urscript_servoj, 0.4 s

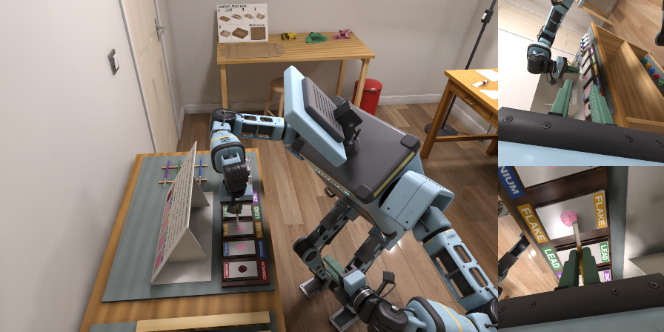R joints 138 35 -95 109 -77 100 13, 470 -165 92, -9 -16 -98, 87 -49 0, 8. L joints 70 72 -24 114 -29 71 -149, 417 231 192, -13 -97 -21, -12 22 -97, 28. Torso joints 259. Base. Camera 887 565 972, -42 -65 -63, -83 55 -1
servoj([2.4153, 0.6065, -1.6504, 1.8951, -1.3477, 1.7396, 0.2274]) # right
rq_move(236) # right
servoj([1.2191, 1.2481, -0.4170, 1.9935, -0.5045, 1.2400, -2.6056]) # left
rq_move(190) # left
set_torso([0.259])
set_base([0.000, 0.000, 0.0000])

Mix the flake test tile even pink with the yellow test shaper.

servoj([2.4152, 0.6177, -1.6500, 1.9018, -1.3499, 1.7406, 0.2219]) # right
rq_move(239) # right
set_base([0.000, 0.000, 0.0001])
